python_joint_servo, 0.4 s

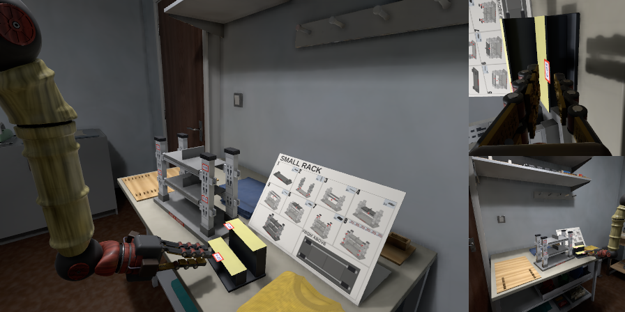R joints -37 40 71 67 -137 67 -91, 603 214 71, 93 -9 -36, -36 4 -93, 19. Torso joints 420. Base. Camera 370 -264 514, 56 78 -29, 82 -58 1
arm.servo_j([-0.648, 0.692, 1.242, 1.174, -2.384, 1.178, -1.588])
arm.gripper.move(0.019)
torso.move(0.420)
base.move(0.000, 0.000, 0.000)

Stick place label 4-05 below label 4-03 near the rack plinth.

arm.servo_j([-0.631, 0.823, 1.231, 1.051, -2.402, 1.304, -1.588])
arm.gripper.move(0.018)
